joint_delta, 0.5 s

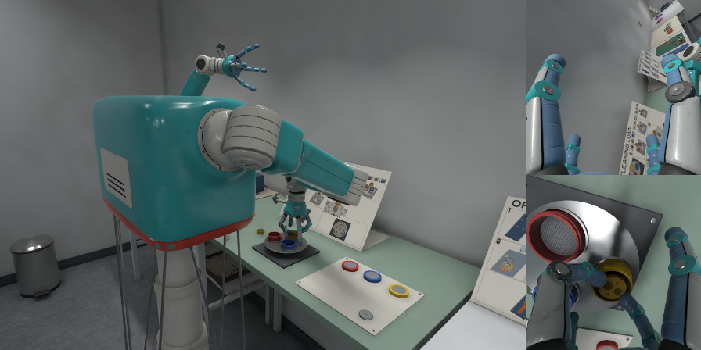R joints 63 17 -73 78 -115 82 -75, 433 -29 49, 0 1 -100, 83 -55 -1, 24, tips 0 -19 111, 76 0 122, 0 19 111, -76 0 121. L joints 53 57 3 113 -71 60 -94, 432 189 614, 37 -93 -7, -93 -37 5, 126, tips 0 73 123, 73 0 123, 0 -73 123, -73 0 123. Torso joints 577. Base. Camera -322 -720 532, 64 73 -26, 75 -66 0

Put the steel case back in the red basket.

R500500500500500500500510t500496500i503500499m500505500r497500499 B500500500
